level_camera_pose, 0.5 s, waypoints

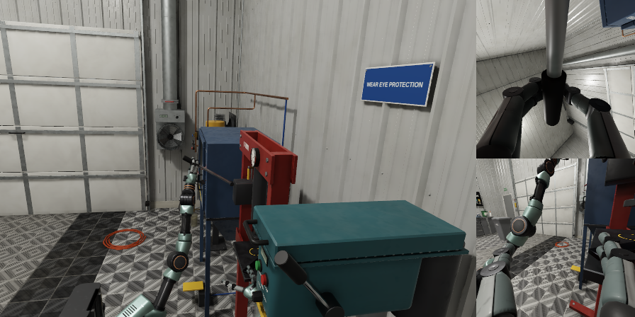R 33 871 1167, -63 -9 77, 78 -2 63, 126, tips 0 -75 146, 12 74 147, -12 74 146. L -240 431 1591, 4 -77 64, -46 55 69, 11, tips 0 13 146, 12 -11 147, -12 -18 147. Camera 901, 1 25 97, 100 -4 0
R508718542437491577578498563126t500500500i500500500m500500500 L440608648504423564454555569011t500500500i500500500m500500500

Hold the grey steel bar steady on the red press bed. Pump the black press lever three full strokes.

Rt500501500 L440608648503423564454555569000t500483492i500513494m500513495
